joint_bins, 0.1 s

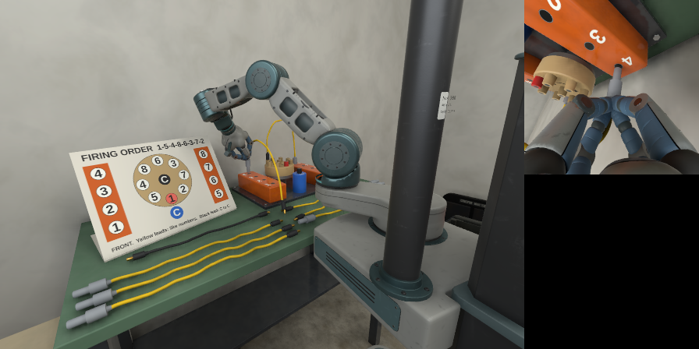R joints -31 -11 38 76 67 43 -25, 674 191 162, 44 -50 -75, 90 28 34, 0, tips 0 -6 158, 9 0 159, 0 11 158, -12 0 159. Torso joints 577. Base. Camera -284 476 355, 90 -33 -27, -36 -93 -5

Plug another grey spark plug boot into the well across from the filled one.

129 127 128 131 125 126 133 0 128 128 128 128 128 128 128 128 128 128 128 128 128 128 128 128
